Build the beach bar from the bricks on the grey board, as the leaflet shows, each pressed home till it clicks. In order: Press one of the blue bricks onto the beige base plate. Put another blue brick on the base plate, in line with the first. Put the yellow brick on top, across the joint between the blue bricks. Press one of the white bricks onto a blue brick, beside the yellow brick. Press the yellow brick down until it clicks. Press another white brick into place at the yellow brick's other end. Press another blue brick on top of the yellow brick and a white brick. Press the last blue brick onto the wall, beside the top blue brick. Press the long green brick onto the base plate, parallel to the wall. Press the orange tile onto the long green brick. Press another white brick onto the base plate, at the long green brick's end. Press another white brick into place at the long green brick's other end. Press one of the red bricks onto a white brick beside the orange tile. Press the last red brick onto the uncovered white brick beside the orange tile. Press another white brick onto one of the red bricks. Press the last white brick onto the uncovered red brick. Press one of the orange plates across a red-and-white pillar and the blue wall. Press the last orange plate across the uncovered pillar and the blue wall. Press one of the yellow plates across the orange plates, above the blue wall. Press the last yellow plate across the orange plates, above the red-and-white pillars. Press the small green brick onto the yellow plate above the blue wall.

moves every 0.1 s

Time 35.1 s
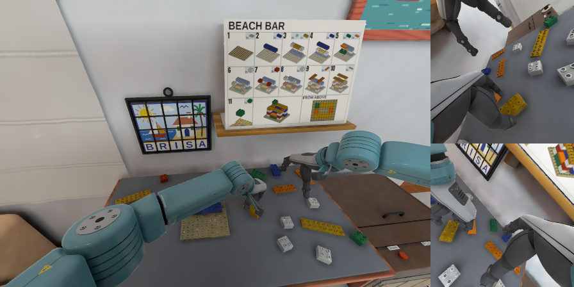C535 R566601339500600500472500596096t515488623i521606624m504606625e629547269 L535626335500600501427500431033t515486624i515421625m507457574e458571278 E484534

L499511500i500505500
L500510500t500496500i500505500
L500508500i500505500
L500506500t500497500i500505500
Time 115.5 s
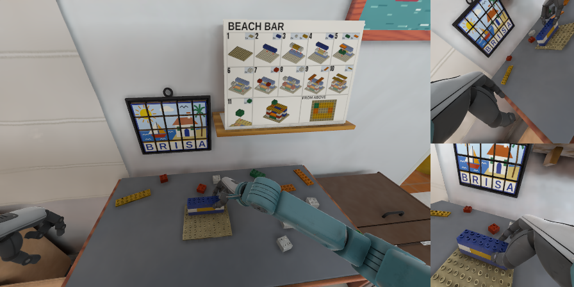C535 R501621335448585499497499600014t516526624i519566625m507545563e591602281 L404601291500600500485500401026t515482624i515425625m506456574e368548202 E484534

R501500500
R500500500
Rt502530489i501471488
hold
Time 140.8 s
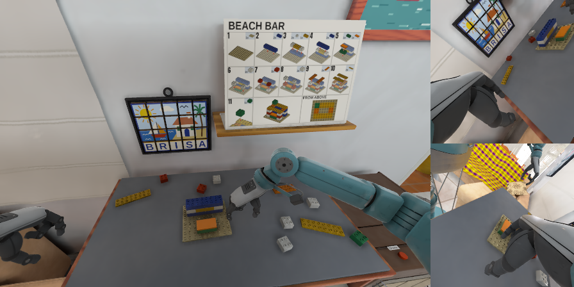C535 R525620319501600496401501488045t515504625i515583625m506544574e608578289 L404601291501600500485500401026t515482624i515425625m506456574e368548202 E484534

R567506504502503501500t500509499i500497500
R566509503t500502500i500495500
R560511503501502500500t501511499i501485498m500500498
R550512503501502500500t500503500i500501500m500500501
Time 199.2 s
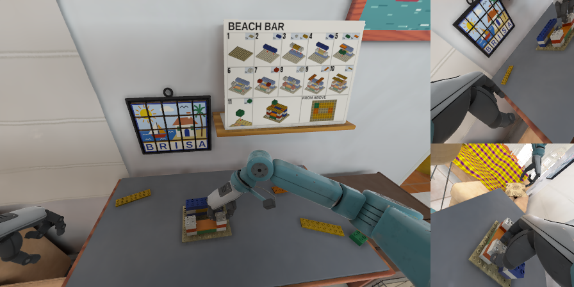C535 R504620319499600501401499486016t515524624i515564625m506545563e592584297 L404601291501600501485501401026t515482624i515425625m507456574e368547202 E484534

Rt502527492i504475490
R501507500
R501503500
R500503500
hold
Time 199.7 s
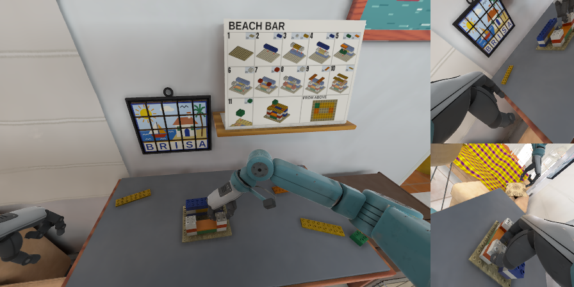C535 R505620319500600500401500486016t515524624i515564625m506545563e592584297 L404601291501600500485501401026t515482624i515425625m507456574e368547202 E484534

hold
R500503500t501514497i502487496
R500502500t500499500i500499500
R501501500i500501500
R500500500t500498500i500501500
R500495500t500498500i500502500
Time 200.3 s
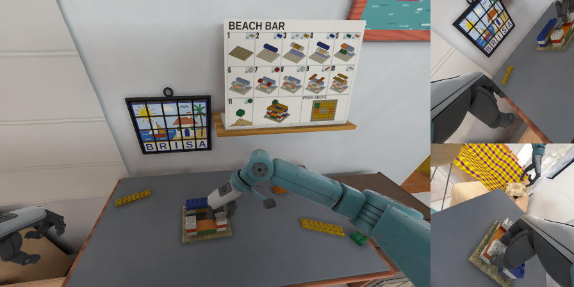C535 R505620318500600500401500486019t515522624i515566625m506545563e592584297 L404601291501600501485501401026t515482624i515425625m507456574e368547202 E484534

R500490500t500498500i500502500
R500486500t500496500i500507500m500498503
R500487500t500498500m500499504
R500492500t500501500m500500506
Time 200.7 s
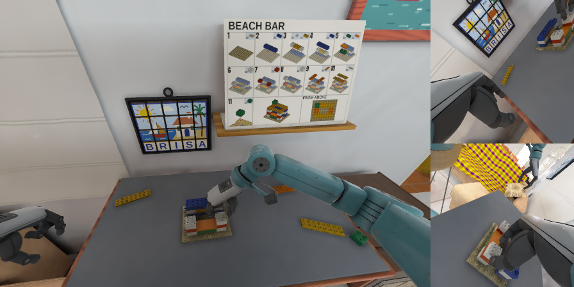C535 R505615318500600500401500486024t515518624i515572625m506544565e592582298 L404601291501600501485501401026t515482624i515425625m507456574e368547202 E484534

R500497500t500502500m500500506
Rm500500506
Rm500500502
Rm500500502
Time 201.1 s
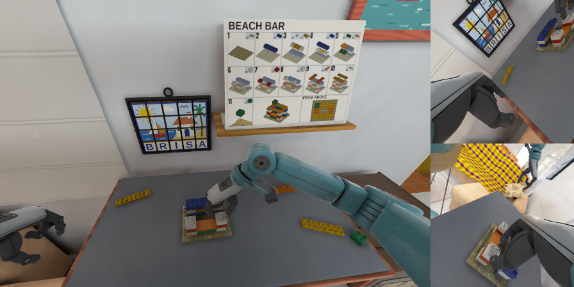C535 R505614318500600500401500486024t515520624i515574625m506544572e592582298 L404601291501600501485501401026t515482624i515425625m507456574e368547202 E484534

Rt500499500i500501500
Rt500492501i500509501m500500502
Rt500481501i500520501
Rt500476500i500528499
Rt500475498i500520498m500500501
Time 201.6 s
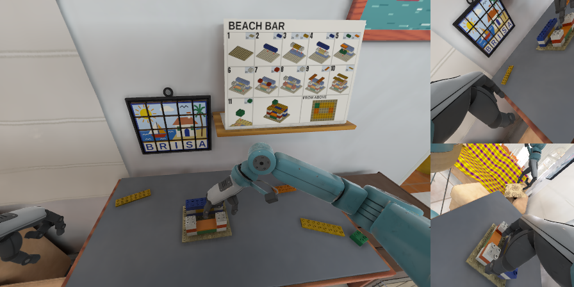C535 R505614318500600500401500486055t515501626i515597626m506544573e592582298 L404601291501600501485501401026t515482624i515425625m507456574e368547202 E484534

Rt500483497i500513497
hold
hold
hold
hold
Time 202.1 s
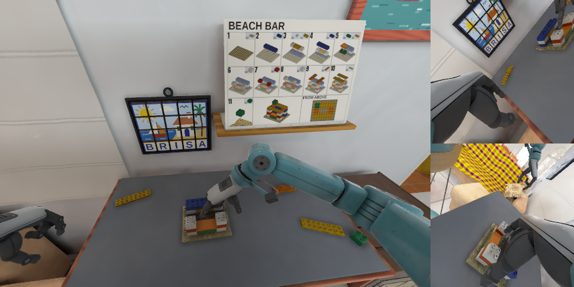C535 R505614318500600500401500486072t515488623i515605624m506544574e592582298 L404601291501600501485501401026t515482624i515425625m507456574e368547202 E484534

hold
R506499504500504500500t500506502i500494502
R514497509500509500500t500513502i500488502
R527497516500516500500t500515500i500484498
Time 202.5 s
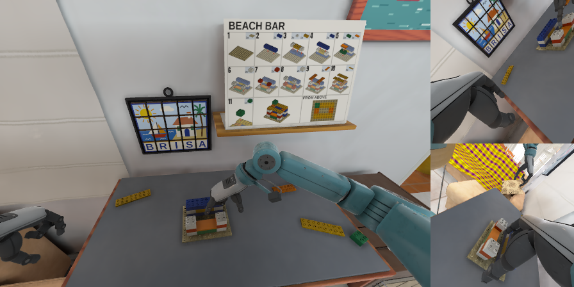C535 R508614321500600500400500495059t515496625i515597626m506544574e595581297 L404601291501600501485501401026t515482624i515425625m507456574e368547202 E484534

R537498521500523500500t500512499
R545500526500528500500t500508494i500491490e538483479
R548504528500531500500t500509489i501490484
R550509530500532500500t501511484i501490486
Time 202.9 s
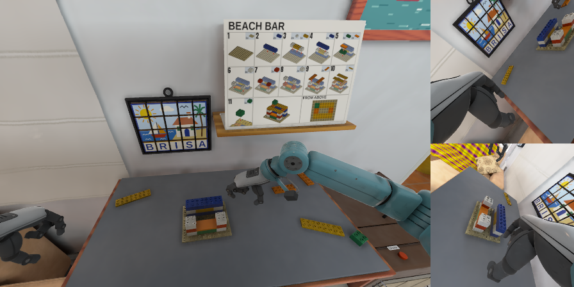C535 R527615332500600500407500535037t515510617i515580613m506544574e609575289 L404601291501600501485501401026t515482624i515425625m507456574e368547202 E484534

R551512530500532500500t501508488i501496492
R551515530500532500500t500504492i500498497
R551517530500533499500t499501500i500499500
R550518530501533499500t500507499i501492498m500500498
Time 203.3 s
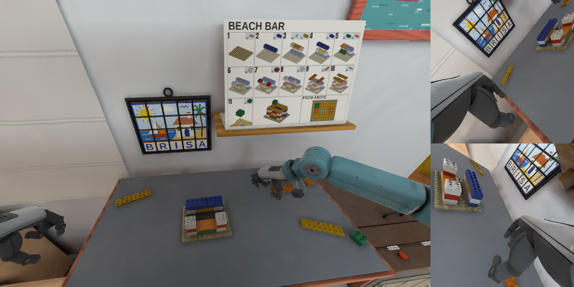C535 R549621344500600499433500574030t515516608i516577608m506544574e619570280 L404601291501600501485501401026t515482624i515425625m507456574e368547202 E484534

R550518530501532500500t500501500i500499500m500499500
R549519528500531500500t501506498i501495499m500500498
R546519527500529500500t500498499i499504501m500500501
R537519522500523499500
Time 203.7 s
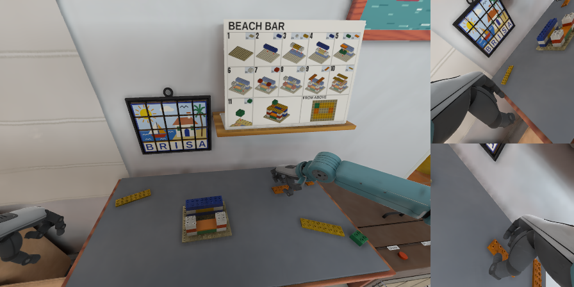C535 R568629356499600500470500595024t516520607i516574607m506544573e621569277 L404601291501600501485501401026t515482624i515425625m507456574e368547202 E484534

R526517515500517499500
R514513508501510499500i500501500
R505508503501504500500
R501504501
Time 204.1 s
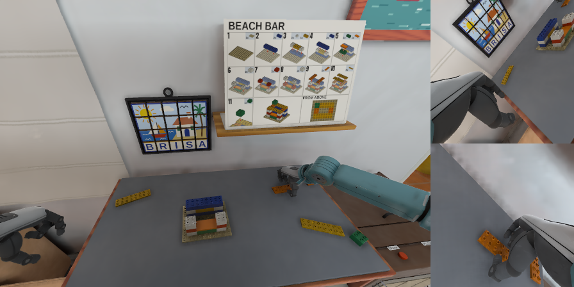C535 R574633359499600500482500598028t516517607i516577608m506544574e620572276 L404601291501600501485501401026t515482624i515425625m507456574e368547202 E484534

hold
hold
hold
R499502500
R499505500
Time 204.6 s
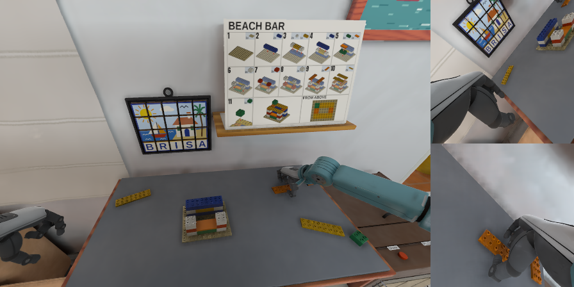C535 R574634359500600500482500598028t516517607i516576608m506544574e620572277 L404601291501600501485501401026t515482624i515425625m507456574e368547202 E484534

R499508500
R500510500
R500508500
R500506500
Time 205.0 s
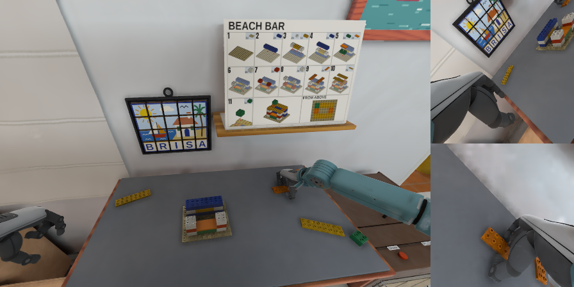C535 R574637359500600500482500598028t516517607i516576607m506544574e619574277 L404601291501600501485501401026t515482624i515425625m507456574e368547202 E484534

hold
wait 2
Rt501506500i500495501
hold
hold
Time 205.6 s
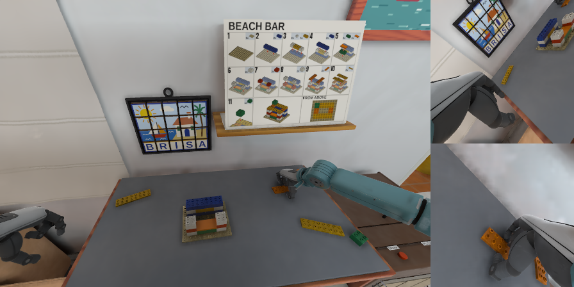C535 R574637359500600501482499598023t516521607i516573608m506544574e619574277 L404601291501600501485501401026t515482624i515425625m507456574e368547202 E484534

Ri501495500 L500500500
Ri501495500
Rt500499500
Rt500496500i500495500
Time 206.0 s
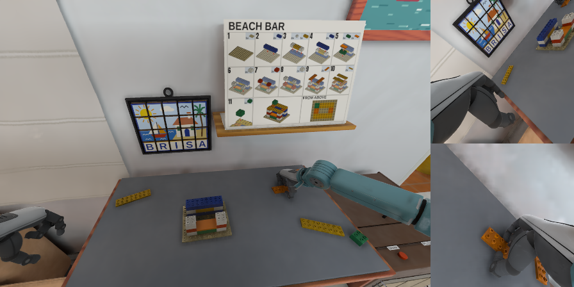C535 R574637359499600501482499598018t516523606i517569607m506544574e619574277 L404601291501600501485501401026t515482624i515425625m507456574e368547202 E484534

R500503499i500495500
hold
Rt500502500i500501500
Rt501505500i500500499m500500498
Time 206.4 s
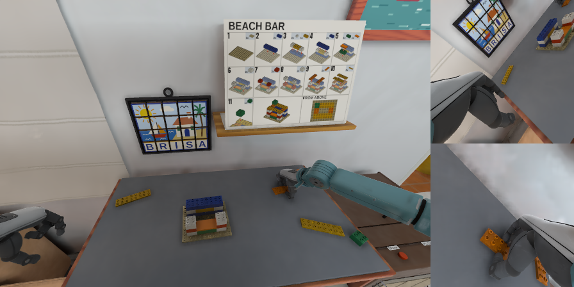C535 R573637359499600501482499598019t516520606i518565607m506544574e619574277 L404601291501600501485501401026t515482624i515425625m507456574e368547202 E484534

Rm500500497
R500501500i501497500
R500499500m500500497
R500496500m500500497
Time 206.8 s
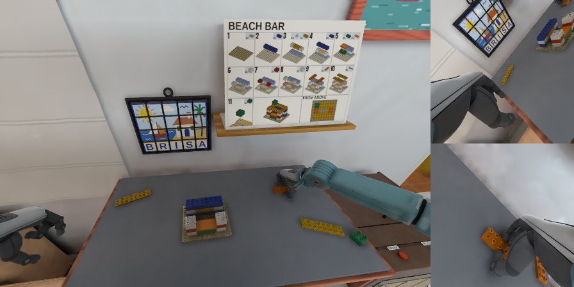C535 R573637359500600500482500598016t517524607i518567607m506544571e619574277 L404601291501600501485501401026t515482624i515425625m507456574e368547202 E484534

R500494500t500502499i500496499m500500497
R500493500m500500497
R500494500
R497493499500498500500m500500497
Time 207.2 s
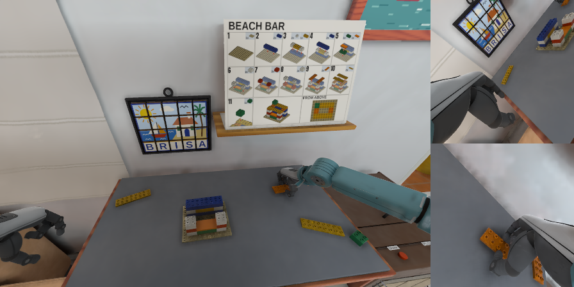C535 R573635359500600500482500598016t517524607i517566608m506544567e620573276 L404601291501600501485501401026t515482624i515425625m507456574e368547202 E484534

R490490496500494500500
R480487490500488500500
R468484485500480500500
R459483481500474500500
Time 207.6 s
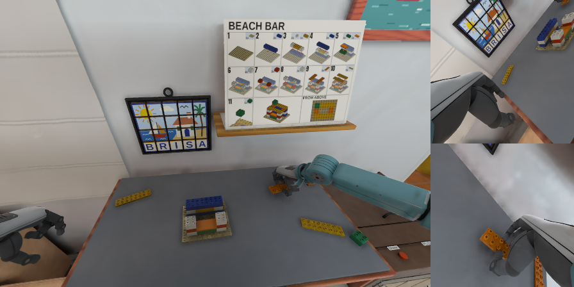C535 R566630355500600500465500594016t517524607i517566608m506544565e620571277 L404601291501600501485501401026t515482624i515425625m507456574e368547202 E484534

R452483478500470500500
R449484476499468500500
R449484476499467500500e487505516
R449485477500467500500e483507519
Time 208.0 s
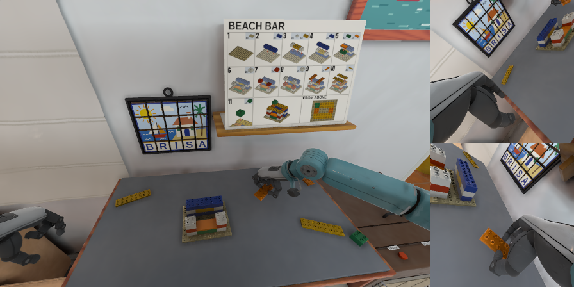C535 R545623346500600500428500569016t517524607i517566608m506544565e617572282 L404601291501600500485501401026t515482624i515425625m507456574e368547202 E484534

R449486477500467500500
R449488476500468500500
R449489476499468501500
R450491477499468501500
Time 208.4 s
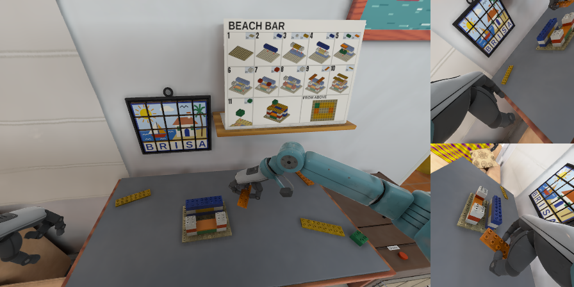C535 R524617336500600500404500529016t517524607i517566608m506544565e606577291 L404601291501600500485501401026t515482624i515425625m507456574e368547202 E484534

R452494478500469500500
R458498481500474500500
R468503485500480500500
R480506491500487500500
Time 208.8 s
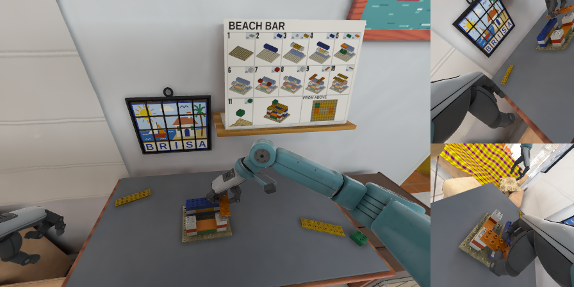C535 R508616328500600500400500494016t517524607i517566608m506544565e591581299 L404601291501600500485501401026t515482624i515425625m507456574e368547202 E484534

R491507496500494500500t499502498m500501499
R497505499
hold
hold
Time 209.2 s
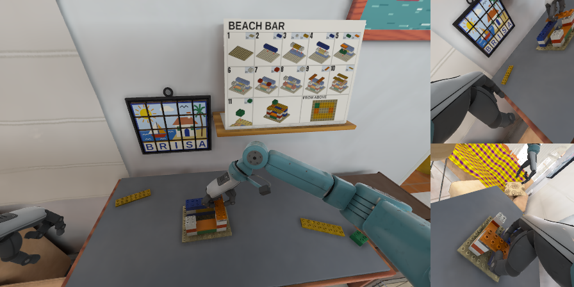C535 R504618327500600500401500486016t517524606i517567608m506545564e589582300 L404601291501600501485501401026t515482624i515425625m507456574e368547202 E484534

hold
R499502500498499497500
R498504500496499495500
R498504500496499496500
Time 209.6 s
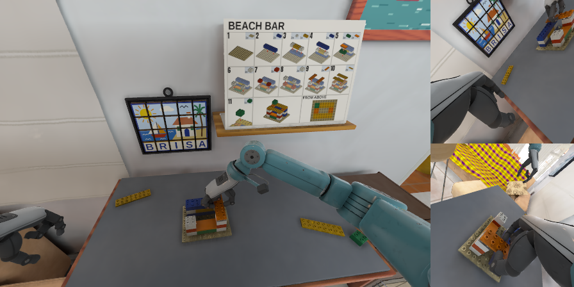C535 R503619327503600498401502485016t517524606i517567608m506545564e586582301 L404601291501600501485501401026t515482624i515425625m507456574e368547202 E484534

R500504499
R501503499
R501504500
R500504500t499501500
hold
